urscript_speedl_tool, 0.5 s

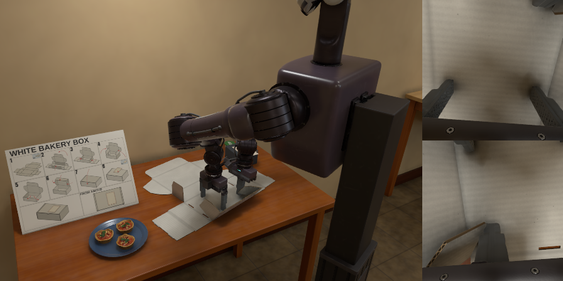R 136 852 1245, -9 99 -7, -69 -1 72, 0. L 26 861 1194, 1 100 1, 70 0 -72, 105. Base. Camera 876, 1 44 90, 100 -2 0

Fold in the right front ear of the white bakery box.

speedl(in_tool([-0.015, -0.005, -0.002, -0.02, -0.09, 0.18]), a=5) # right
rq_move(255) # right
speedl(in_tool([0.000, 0.000, 0.000, 0.00, 0.00, 0.00]), a=5) # left
rq_move(11) # left
set_base([0.000, 0.000, 0.000])
